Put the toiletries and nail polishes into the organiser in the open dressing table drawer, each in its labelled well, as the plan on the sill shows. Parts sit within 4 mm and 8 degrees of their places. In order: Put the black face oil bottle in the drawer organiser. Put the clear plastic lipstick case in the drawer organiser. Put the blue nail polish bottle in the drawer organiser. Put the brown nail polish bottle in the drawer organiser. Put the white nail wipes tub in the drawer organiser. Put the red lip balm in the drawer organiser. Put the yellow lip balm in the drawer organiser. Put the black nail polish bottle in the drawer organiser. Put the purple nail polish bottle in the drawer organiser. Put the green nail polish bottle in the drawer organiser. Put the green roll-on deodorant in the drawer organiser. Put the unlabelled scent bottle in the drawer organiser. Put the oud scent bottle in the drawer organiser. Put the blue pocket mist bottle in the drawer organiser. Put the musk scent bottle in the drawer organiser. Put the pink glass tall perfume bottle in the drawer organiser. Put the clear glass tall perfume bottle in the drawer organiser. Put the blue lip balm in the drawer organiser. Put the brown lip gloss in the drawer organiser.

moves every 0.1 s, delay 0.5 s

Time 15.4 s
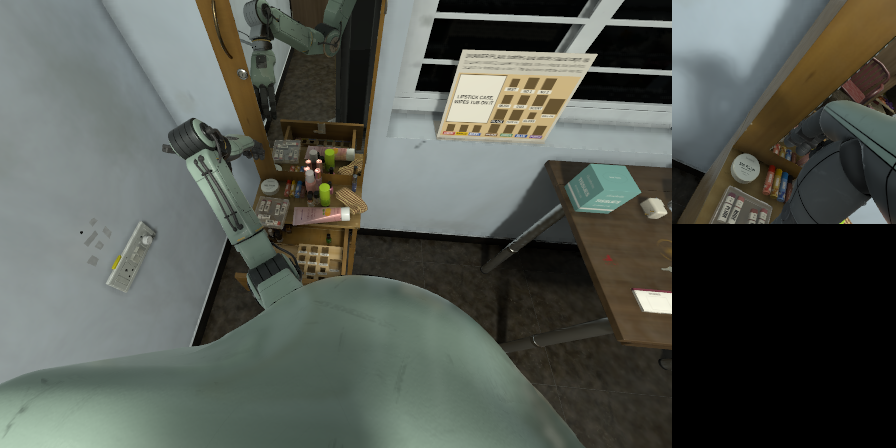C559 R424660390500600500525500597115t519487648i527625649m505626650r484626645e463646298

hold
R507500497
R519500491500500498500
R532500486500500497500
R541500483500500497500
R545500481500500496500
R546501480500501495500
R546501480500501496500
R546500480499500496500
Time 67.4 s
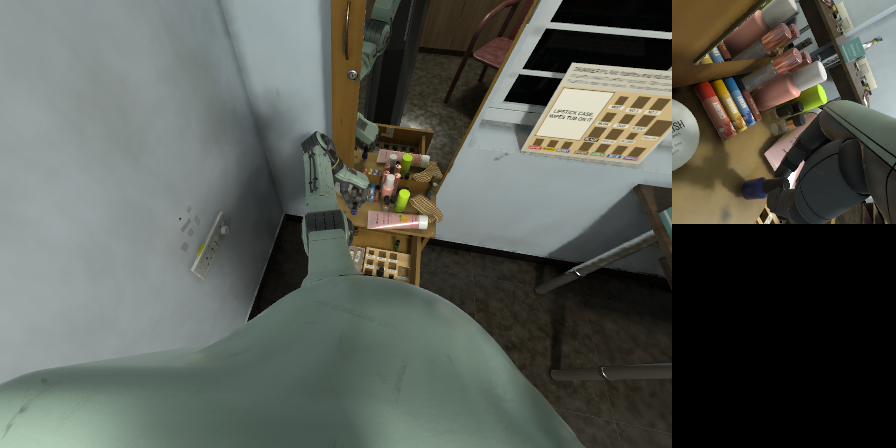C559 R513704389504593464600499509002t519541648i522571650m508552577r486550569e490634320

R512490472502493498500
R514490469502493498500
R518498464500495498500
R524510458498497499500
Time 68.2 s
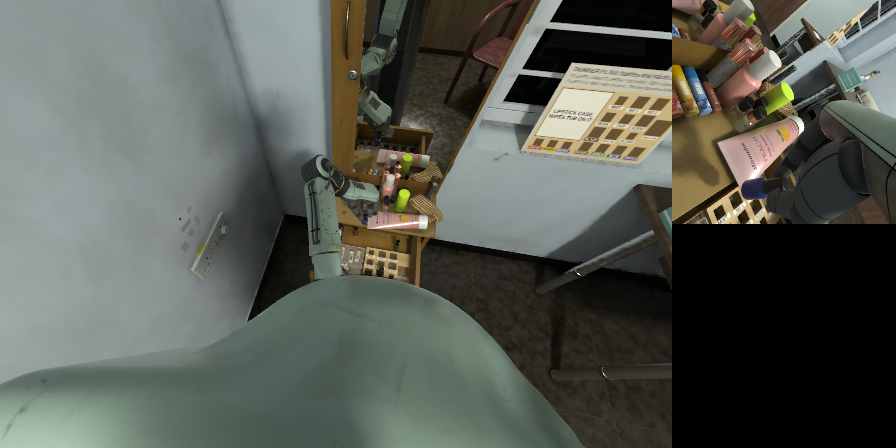C559 R522696371517596476595491529002t519541648i522571650m508553576r486551568e493657290

R524532463496500500500t504513496m500501500r500501499
R522534464496501501500
R518537467497501502500
R512537472498501502500
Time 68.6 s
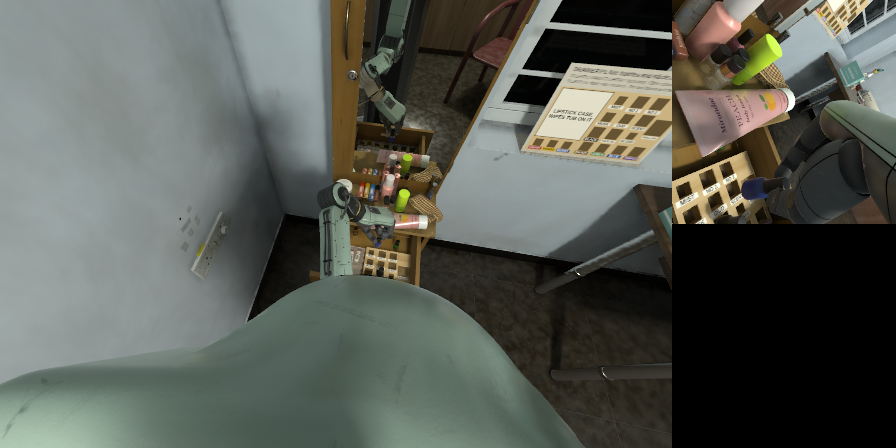C559 R533705353517594471595493532002t519541648i522571650m508553576r486551568e498664273

R506530479499500502500
R503521487500500502500
R501511494
R501504498
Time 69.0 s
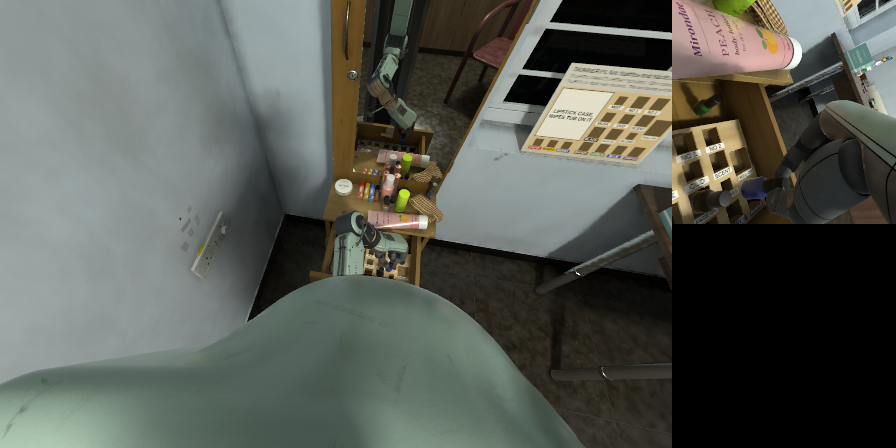C559 R543718338516593466595496532002t520541648i522571650m508554576r486552567e500667259

hold
hold
R500501499499500500500
R500503499
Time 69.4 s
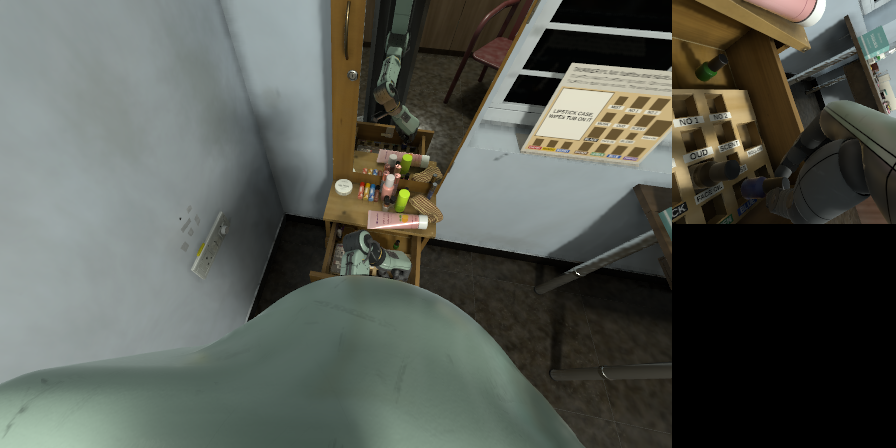C559 R546731329512592464595500531003t520541649i522571650m508554576r486552567e500668251

R500504499
R500504500
R500504500
R500503500
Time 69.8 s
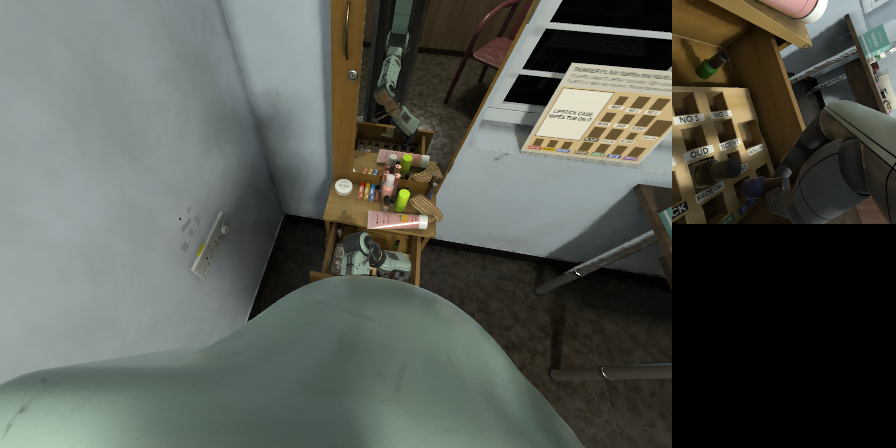C559 R546732328512592464595500531003t520541649i522571650m508554576r486552567e500668251

hold
hold
R500500500
hold
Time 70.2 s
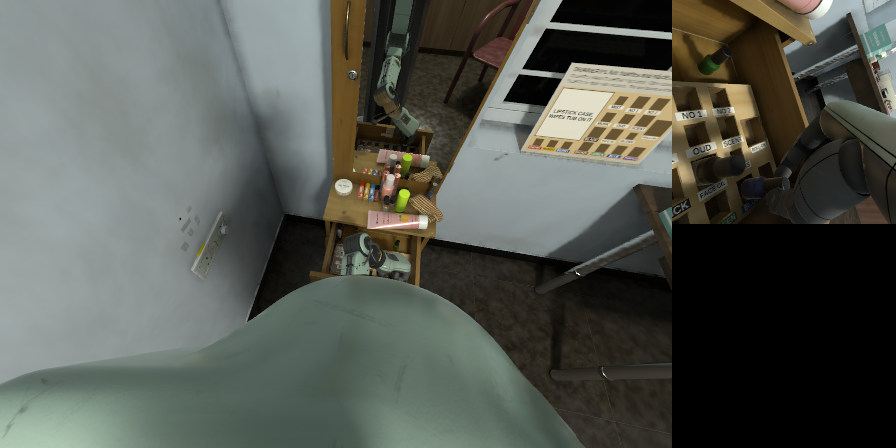C559 R546734328512592463595500531003t520541649i522571650m508554576r486552567e500668251

hold
R500497500
R500494500
R500494500
R500496500
R500498500t504514496i501489497
hold
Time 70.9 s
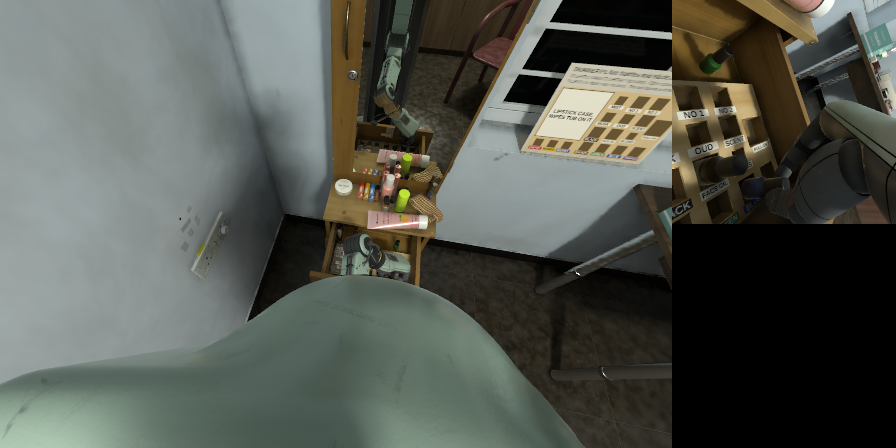C559 R546735328512592463595500531003t520541649i522571650m508554576r486552567e500668251

hold
hold
R501501500
R502502501
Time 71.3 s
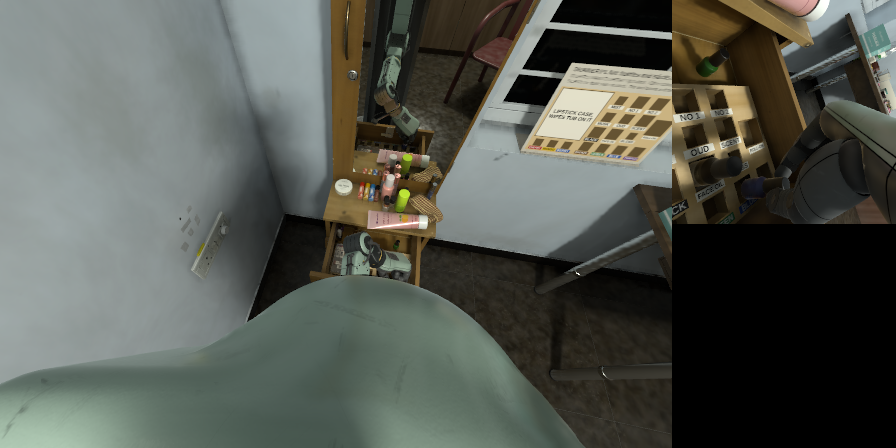C559 R546733328512592463595500531003t520541649i522571650m508554576r486552567e500668251

R501503501
R500504500t502512496i502487496
R500505500
R500504500
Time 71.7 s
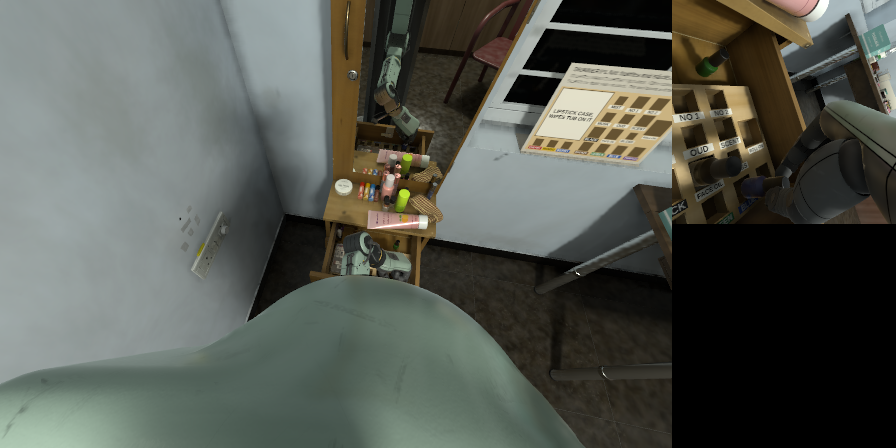C559 R546733328512592463595500531002t521542648i521573650m508554576r486552567e500668251

R500502500
hold
hold
R500503500
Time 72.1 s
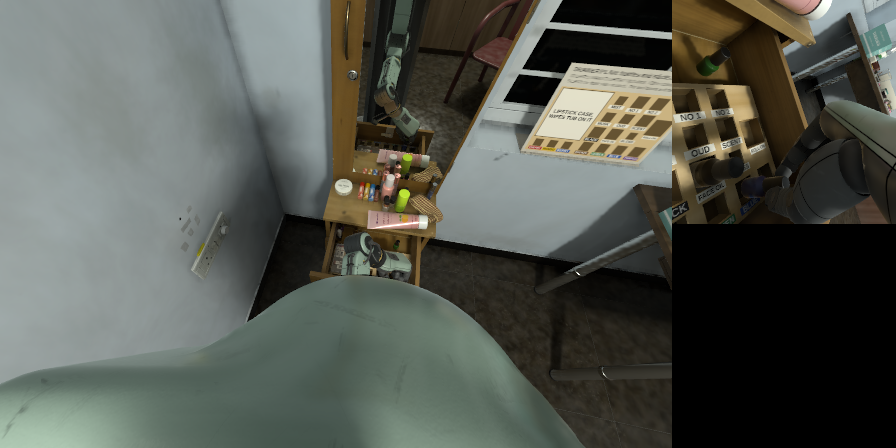C559 R547734328512592463595500531002t521542648i521573650m508554576r486552567e500668252

R500506500
R500506500
R500505500
R500504500
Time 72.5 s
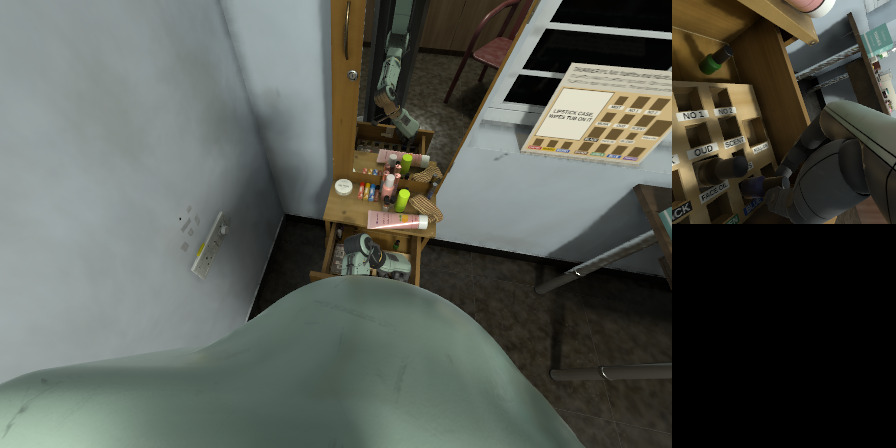C559 R547735328512592463595500531002t521542648i521572650m508554576r486552567e500668252

hold
Rt501512497i502487496
R500500500
hold
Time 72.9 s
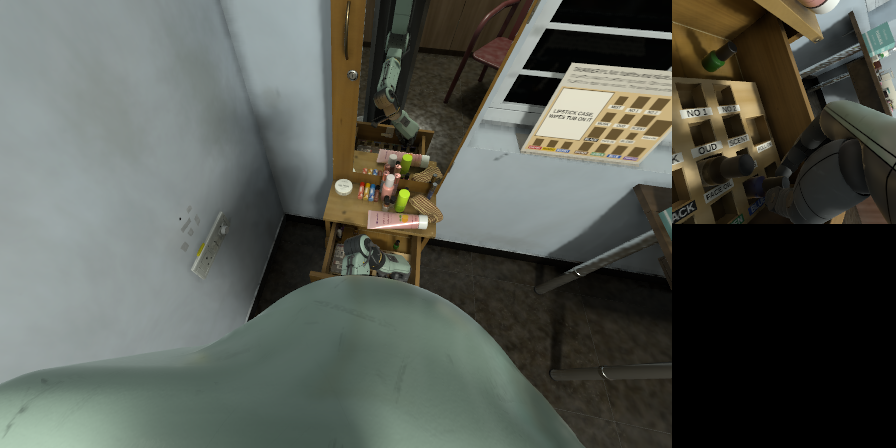C559 R547738328512592463595500531002t521542648i521572650m508554576r486552567e500668252

hold
hold
R500501500
R500502500t501510497i501490497
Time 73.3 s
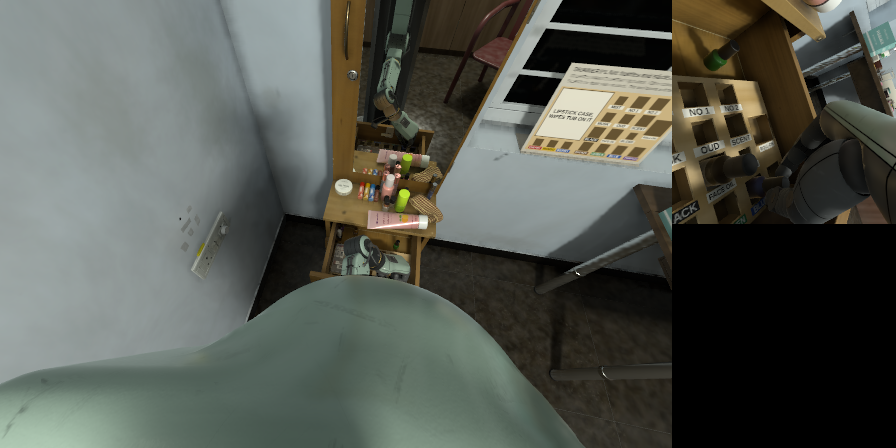C559 R547738328512592463595500531002t521542648i521572650m508554576r486552567e500668252

Rt500503499i500497499
Rt500499500i500501500
R500500500
Rt500499500i500501500
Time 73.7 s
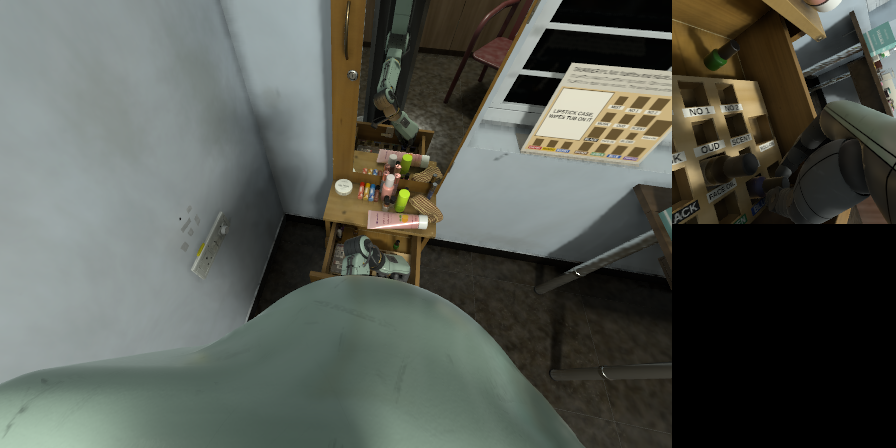C559 R547739328512592463595500531003t520542649i521572650m508554576r486552567e500668252

hold
Rt501497500i500503500
Rt500494500i499505500m500499503r500499504
Rt500495500i499504500m500499504r500497507
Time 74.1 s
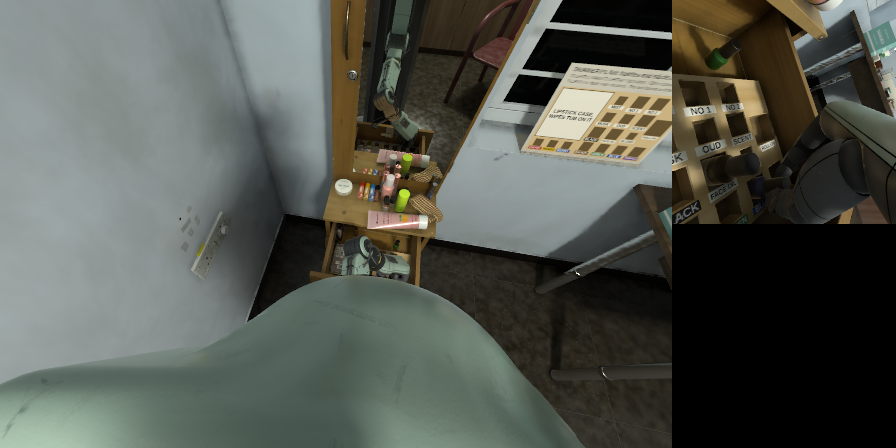C559 R547739328512592463595500531005t520540649i521574650m508554576r486552567e500668252

Ri499501500m500498509r500497508
Rm500499505r500498507
Rr500500505
Rm500500503r500500504
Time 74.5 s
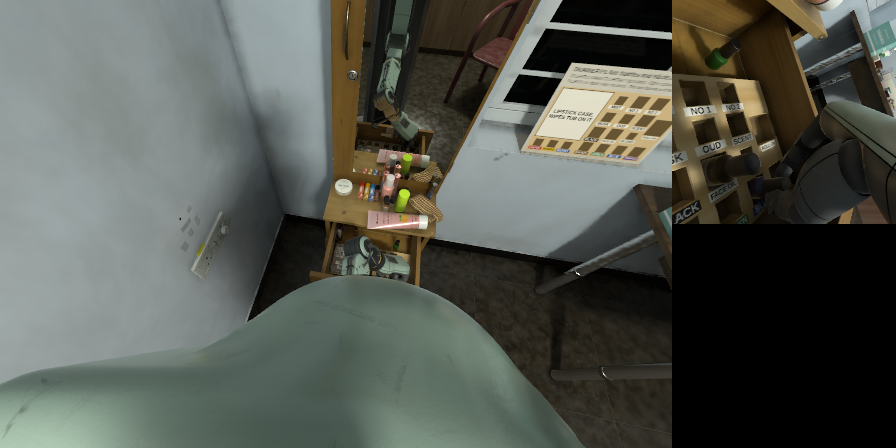C559 R547739328512592463595500531008t520538649i521576650m508554576r486552567e500668252

hold
hold
R498494506502500501500m500500503
R494488513506500502500
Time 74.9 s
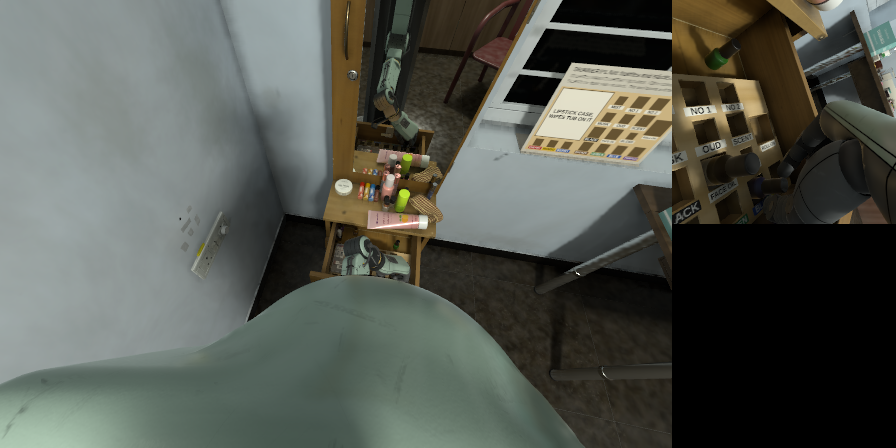C559 R547739328512592463595500531012t520534649i520578650m508552584r486548577e500668252

R488479518513501505500m499500503
R482475521520502507500
R479483525526504507500m500501501
R477496529528506507500
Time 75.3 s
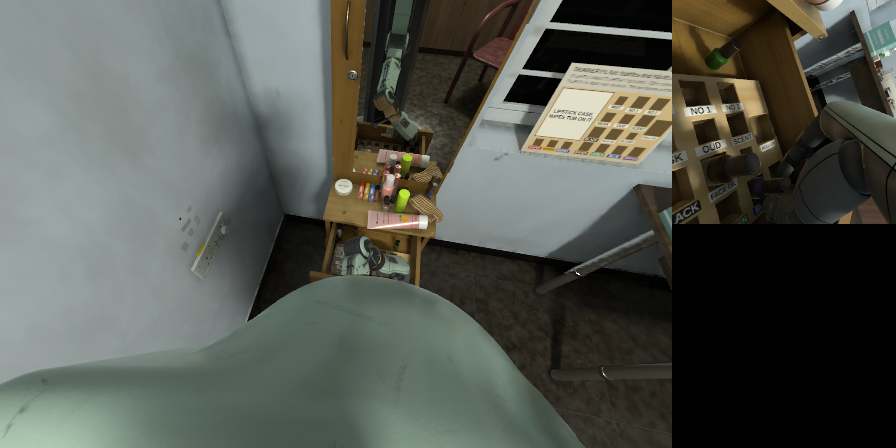C559 R547739328511592463595500531012t520534649i520578650m508552587r486548580e500668252

R476506532529507506500
R477511534529508505500
R479512531527508504500
R481511528525507503500
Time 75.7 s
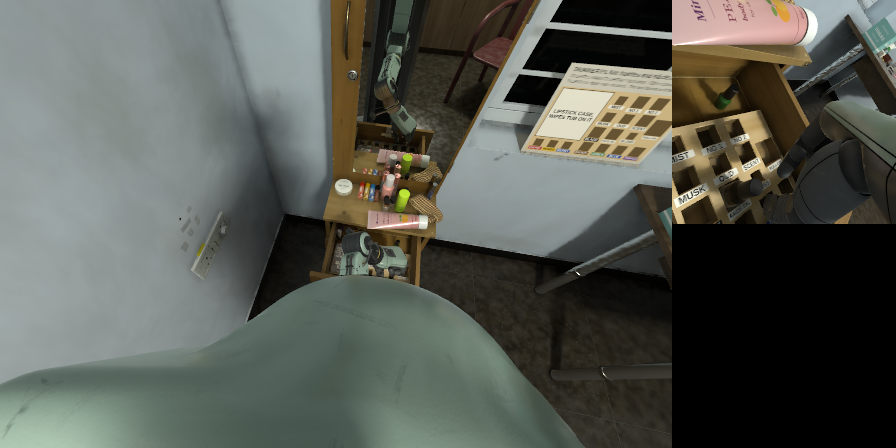C559 R540730338504599486596500529012t520534649i520578650m508552590r486548580e499668249

R482511526523506502500
R483511525521505501500
R485511524519504501500
R486511523517504502500
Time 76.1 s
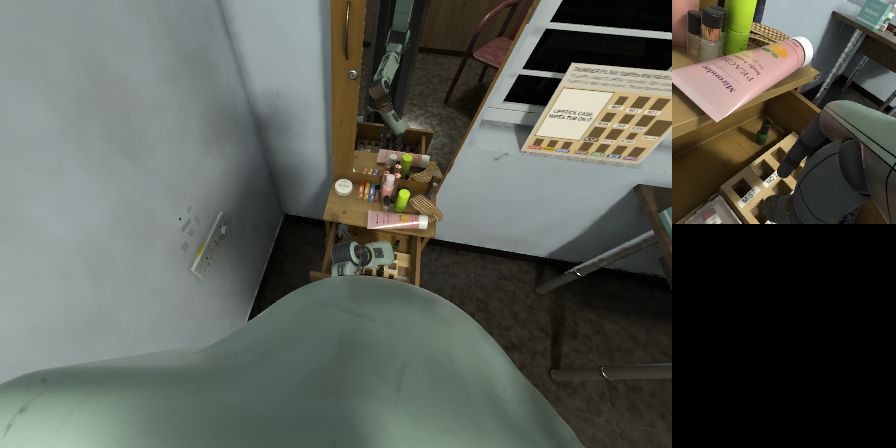C559 R530732354497596528598498518012t520534649i520578650m508553590r486548580e499668243

R488511523513502502500
R492510518509501501500
R496505509
hold
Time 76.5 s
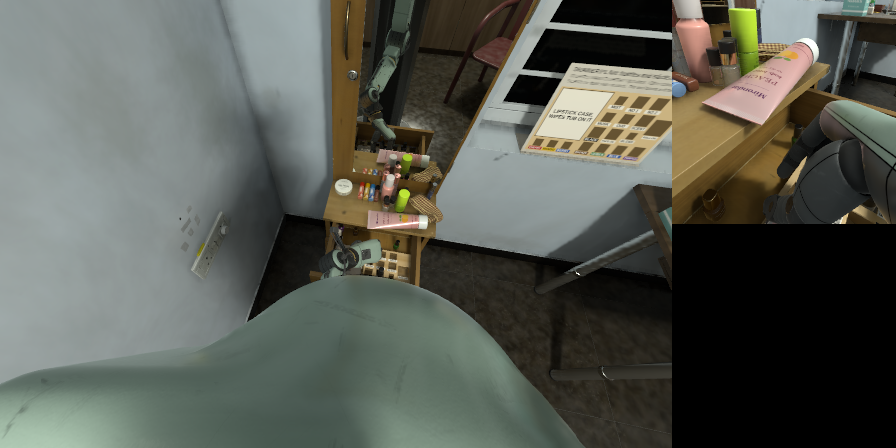C559 R523736367499581558600496508012t520534649i520578650m508553590r486548580e499668245

hold
hold
hold
R498504508502502501500
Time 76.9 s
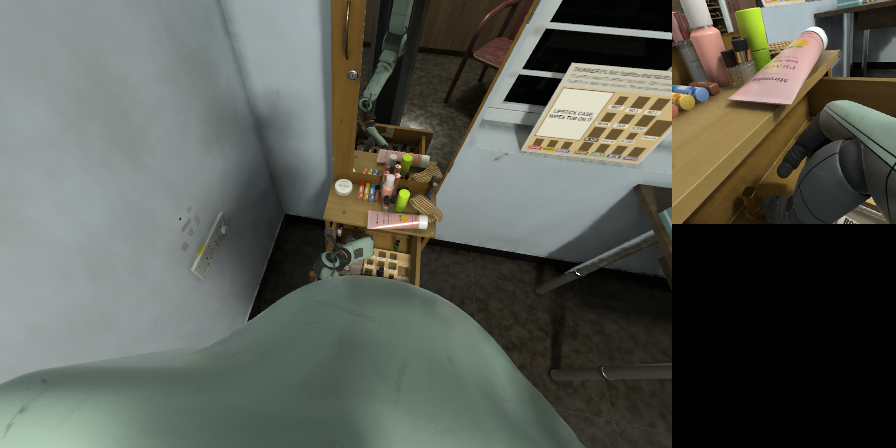C559 R518740376500570571600497504012t520534649i520578650m508553590r486548580e498668253

R495508516503504501500
R495509518501503501500
R498509516
R500507512499500501500
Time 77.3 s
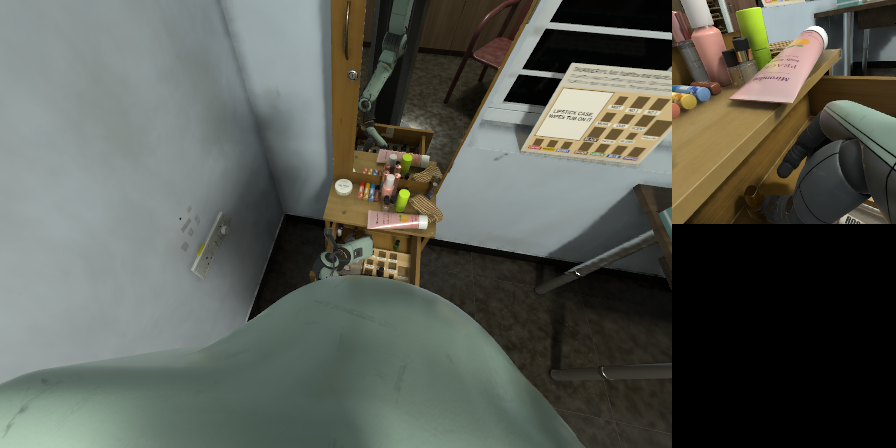C559 R518740376499570571600497504012t520534649i520578650m508553590r486548580e498668254

R500505508498500501500
hold
hold
hold
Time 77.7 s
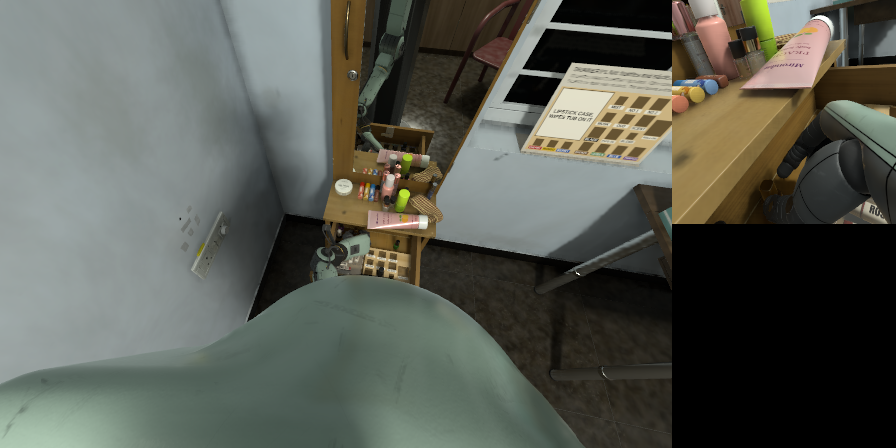C559 R517743382501568573600498500012t520534649i520578650m508553590r486548580e496667262

Rt500503500i501497500
Rt500506500i501494500
R500500501i501494500
Rt499505500i500494500
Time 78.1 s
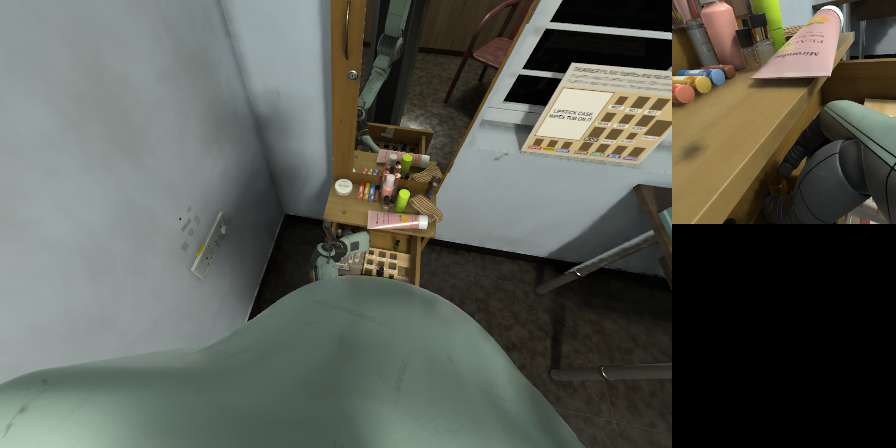C559 R517745385501569572600499500012t520534649i520578650m508553590r486548580e496665268

Rt500501499i500498499
Rt500506498i501494498m500500499r500500499
Rt501511496i502489496m500499496r500500496
Rt501514496i502487496
Rm500500496r500500496
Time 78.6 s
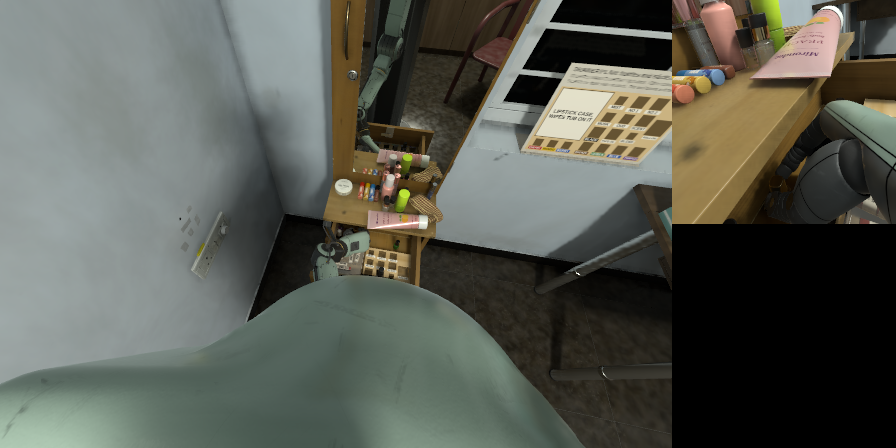C559 R517745385501569572600499500005t520538649i521573651m508553590r486548580e496665268

Rt502512497m500500496r500500497
Rm500500496r500500497
Rm500500496r500501497
Rm500500496r500501497
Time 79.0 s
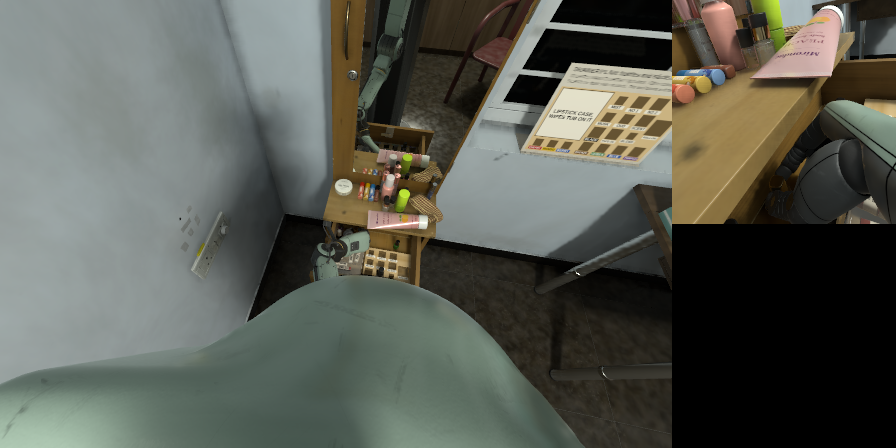C559 R517745385501569572600499500004t519539648i521572650m508553588r486548578e496665268

R500499499
R499496495502501500500m500500496r500501497
R497490489503502499500
R495481481504503499500
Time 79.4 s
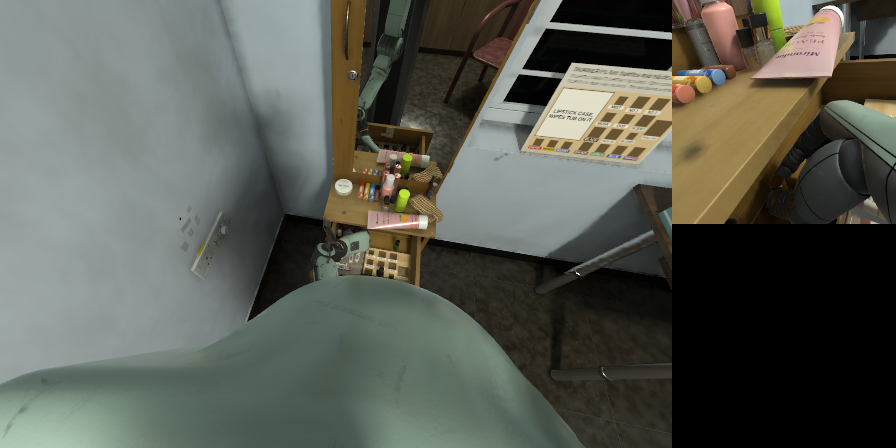C559 R517745385501569572600499500003t519540648i521571650m508552583r486549574e496665268

R493473475504504499500m500501498r500501498
R493467475
R492462479
R493457484498499500500
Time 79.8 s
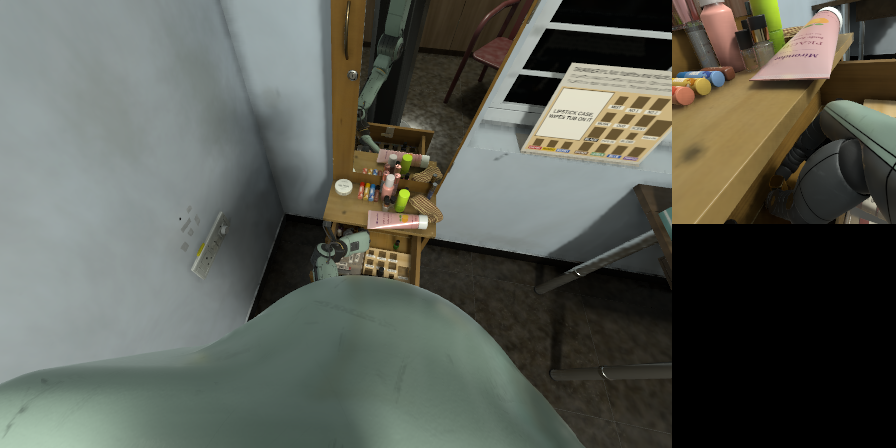C559 R516745385501569572600499499003t519540648i521571650m508552579r486550571e496666267

R495452491496498500500
R497453505497497501500
R500460522498496501500
R503475532498496500500
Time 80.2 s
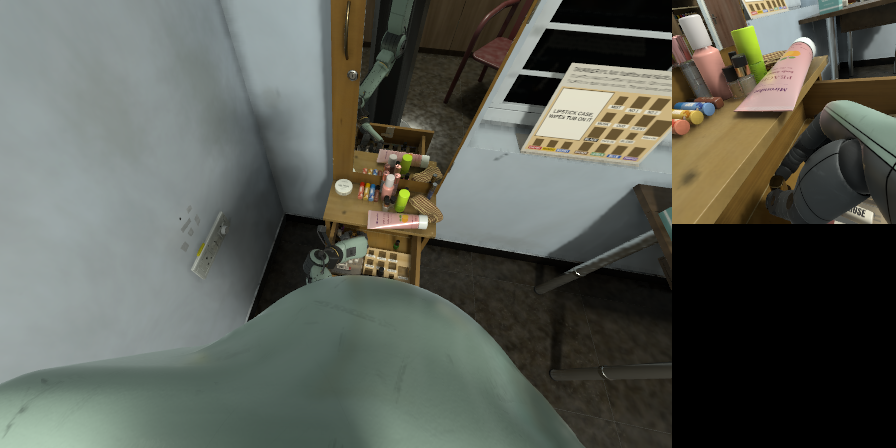C559 R514733375505565575600498495003t519540648i521571650m508553576r486551567e497668253

R504493534500496500500
R504504527
R502505517501499500500
R501504509
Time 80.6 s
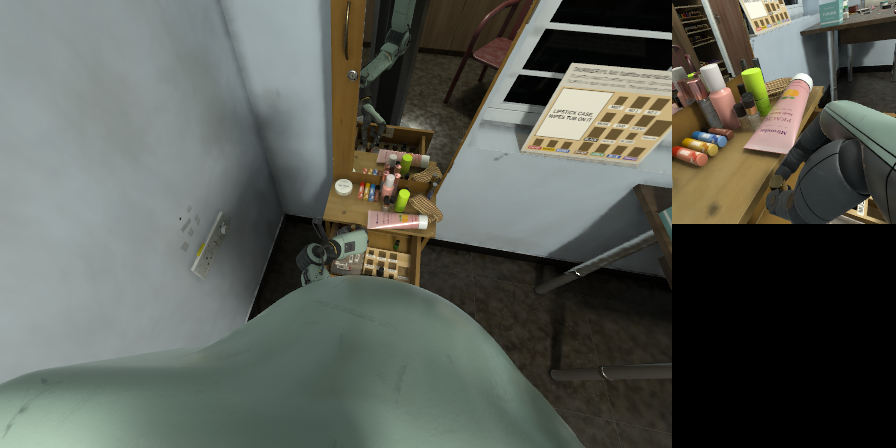C559 R511713372503569573600499497003t519540648i521571650m508554576r486551567e499668245

R501504504
hold
R500502499
hold
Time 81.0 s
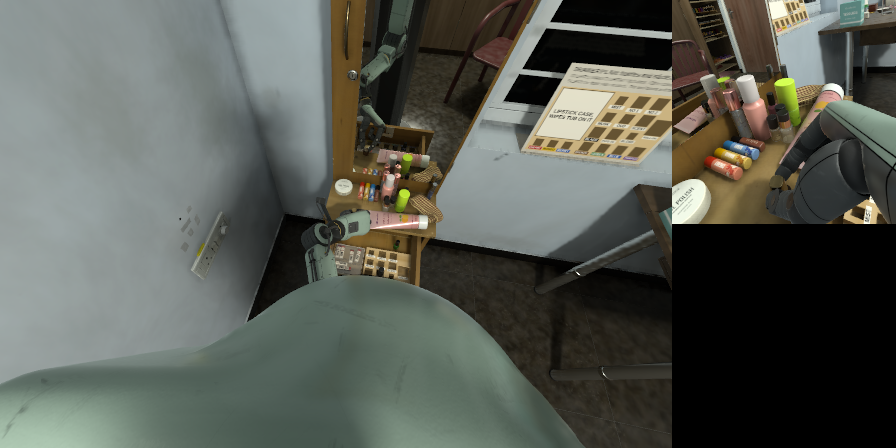C559 R513708383499570572600499502003t519540648i521571650m508554576r486551567e497668255

hold
hold
hold
Rt501506498i501494498
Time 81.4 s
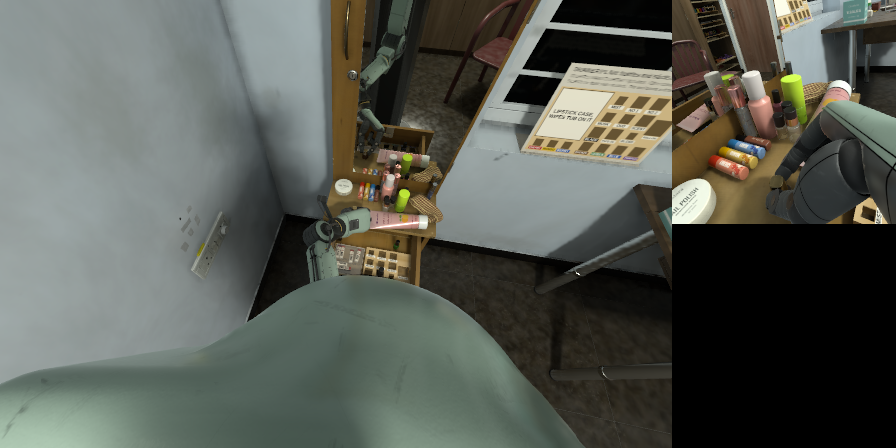C559 R513710387499569572600499503003t519540648i521571650m508554576r486551567e497667257

Rt499500500i500499500
Rt500499500i500501500
hold
Rt500499500i500501500
Ri500501500
Rt500495500i499505500m500500501r500500501
Ri499506500m500500502r500498506
Ri499504500m500499509r500499506
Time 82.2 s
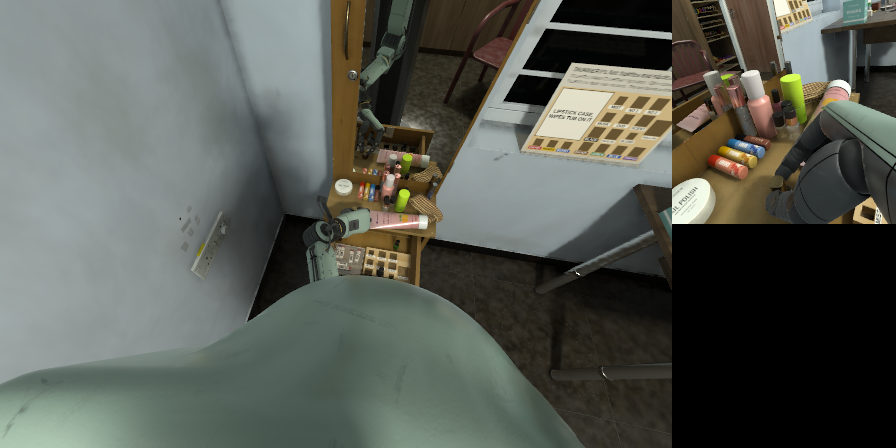C559 R513710387499569572600499503005t519538649i521573650m508554576r486551567e497667257

Rm500499506r500499506
Rm500497506r500499506
Rm499498505r500499506
hold
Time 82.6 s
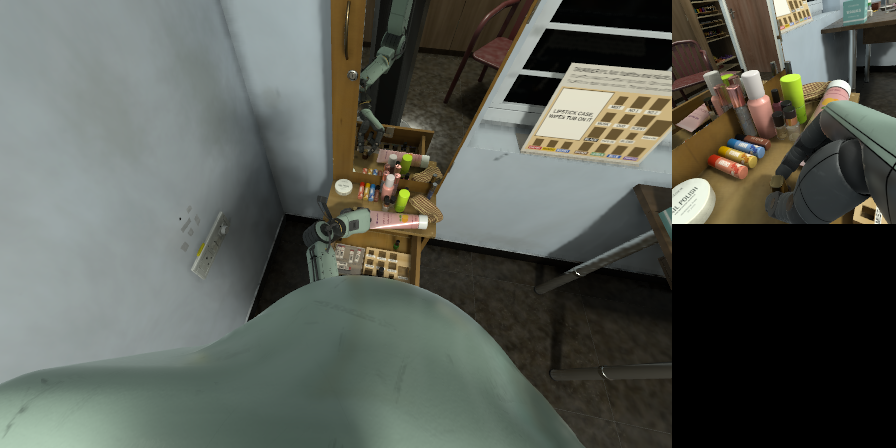C559 R513710387499569572600499503008t519537649i521575650m508554576r486551567e497667257

hold
R500498502492501500500m500501502
R499497503483502500500
R499496505478503500500
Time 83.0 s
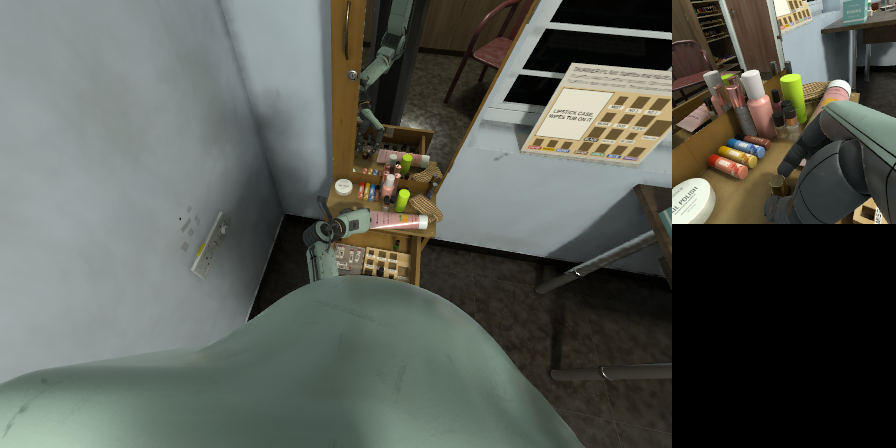C559 R513710387499569572600499503013t519533649i520579650m509552583r486549575e497667257

R500496505475504501500m500501501
R500496506473504501500m500501501
R500496506473504501500m500501501
R500496505477504501500m500501501
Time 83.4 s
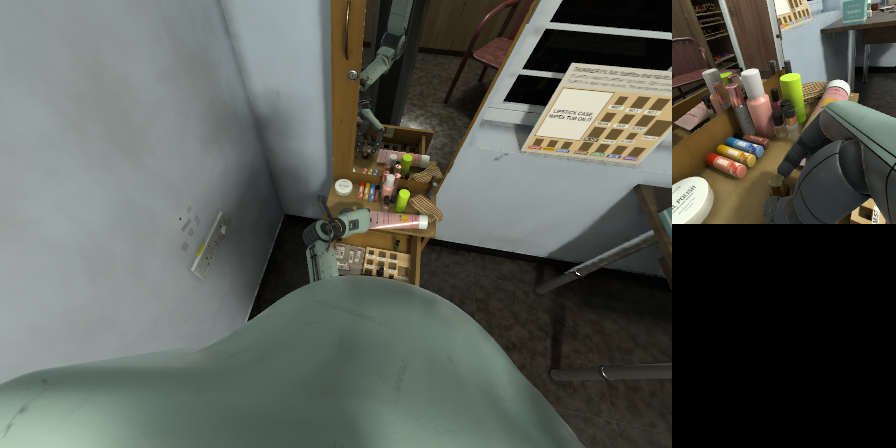C559 R513710387499572569600499502012t519533649i520579650m508550587r486549579e496667259

R500497504481503501500
R500498502489501501500
R500498501496500501500
hold
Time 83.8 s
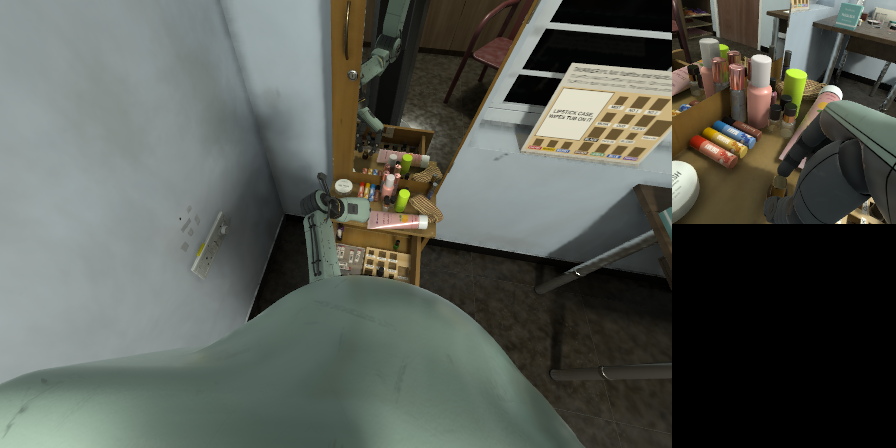C559 R513710388501592540600500497013t519533649i520579650m508551589r486549579e494663277

hold
hold
R500501500500497500500
R501500499500494500500t500502500i500497500
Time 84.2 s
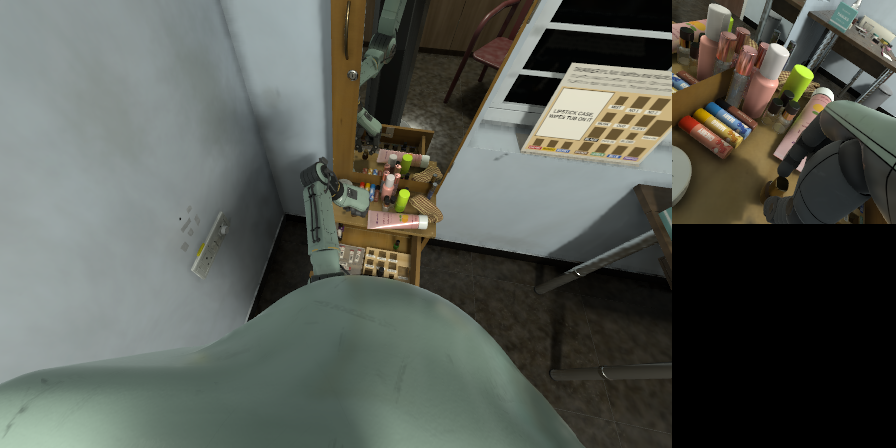C559 R513709388501599514600500493013t519533649i520579650m508552590r486549579e492656293

Rt500505500i501493500
R500499500
Rt500504500i501493500
Rt500504500i501494500
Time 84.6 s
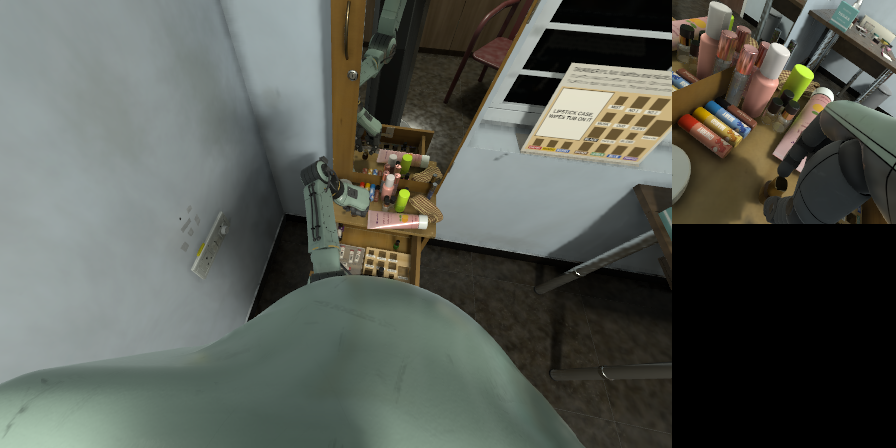C559 R513709388501599513600500493013t519533649i520579650m508552590r486549579e493656293

Rt500501500i500499499
Rt501504499i501494498m500500499
Rt501509497i501490496m500500496r500500497
Rt501513496i502486496
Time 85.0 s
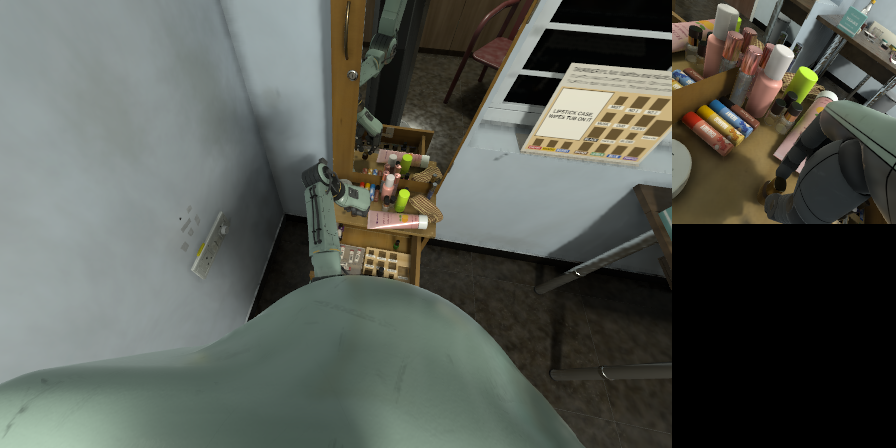C559 R513709388500599513600500498007t519537649i521573651m508552590r486549579e493657292

Rm500500496r500500496
Rm500500496r500500497
Rm500500496r500500497
Rm500500496r500501497
